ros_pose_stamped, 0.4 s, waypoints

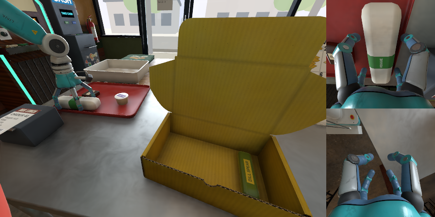R 352 -271 174, 20 9 -98, 71 -70 8, 46, tips 0 -30 123, 29 0 123, 0 29 123, -30 0 123. L 325 603 30, -1 1 -100, -28 -96 0, 111, tips 0 61 123, 62 0 123, 0 -63 124, -62 0 124. Base. Head 34 34. Camera 150 50 302, 69 46 -56, 56 -83 0
right_pose: {position: {x: 0.3518, y: -0.2711, z: 0.1743}, orientation: {x: -0.916, y: -0.386, z: -0.111, w: 0.004}}
right_gripper: {position: 0.0461}
right_thumb: {thumb_x: 0.0000, thumb_y: -0.0301, thumb_z: 0.1231}
right_index: {index_x: 0.0295, index_y: 0.0000, index_z: 0.1232}
right_middle: {middle_x: 0.0000, middle_y: 0.0294, middle_z: 0.1233}
right_ring: {ring_x: -0.0297, ring_y: 0.0000, ring_z: 0.1232}
left_pose: {position: {x: 0.3245, y: 0.6030, z: 0.0305}, orientation: {x: -0.990, y: 0.144, z: 0.005, w: 0.002}}
left_gripper: {position: 0.1106}
left_thumb: {thumb_x: 0.0000, thumb_y: 0.0614, thumb_z: 0.1231}
left_index: {index_x: 0.0622, index_y: 0.0000, index_z: 0.1235}
left_middle: {middle_x: 0.0000, middle_y: -0.0626, middle_z: 0.1237}
left_ring: {ring_x: -0.0625, ring_y: 0.0000, ring_z: 0.1236}
base: {forward: 0.0000, left: 0.0000, turn_left: 0.000}
head: {pan: 0.594, tilt: 0.592}

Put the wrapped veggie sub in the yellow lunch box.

right_pose: {position: {x: 0.3519, y: -0.2710, z: 0.1743}, orientation: {x: -0.916, y: -0.386, z: -0.111, w: 0.004}}
right_gripper: {position: 0.0462}
right_thumb: {thumb_x: 0.0000, thumb_y: -0.0302, thumb_z: 0.1231}
right_index: {index_x: 0.0296, index_y: 0.0000, index_z: 0.1232}
right_middle: {middle_x: 0.0000, middle_y: 0.0296, middle_z: 0.1232}
right_ring: {ring_x: -0.0295, ring_y: 0.0000, ring_z: 0.1232}
left_pose: {position: {x: 0.3247, y: 0.6030, z: 0.0305}, orientation: {x: -0.990, y: 0.144, z: 0.005, w: 0.002}}
left_gripper: {position: 0.1020}
left_thumb: {thumb_x: 0.0000, thumb_y: 0.0581, thumb_z: 0.1231}
left_index: {index_x: 0.0546, index_y: 0.0000, index_z: 0.1231}
left_middle: {middle_x: 0.0000, middle_y: -0.0575, middle_z: 0.1236}
left_ring: {ring_x: -0.0574, ring_y: 0.0000, ring_z: 0.1236}
